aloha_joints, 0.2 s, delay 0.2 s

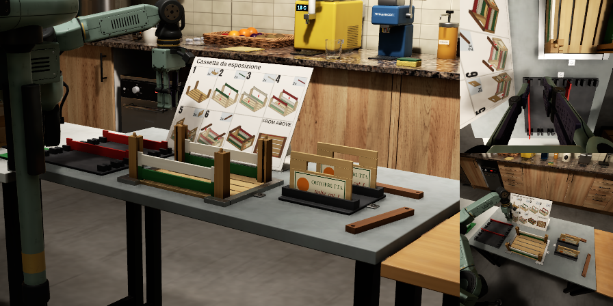R joints -55 110 82 82 71 101 59, 769 105 161, 0 -1 -100, -100 -2 0, 26. Torso joints 589. Base. Camera -775 -1318 522, 77 60 -24, 62 -79 1
[-0.956, 1.921, 1.423, 1.425, 1.235, 1.756, 1.023, 0.22, 0.589, 0.000, 0.000, 0.000]

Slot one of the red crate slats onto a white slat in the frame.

[-1.002, 1.898, 1.451, 1.230, 1.296, 1.786, 1.272, 0.22, 0.589, 0.000, 0.000, 0.000]
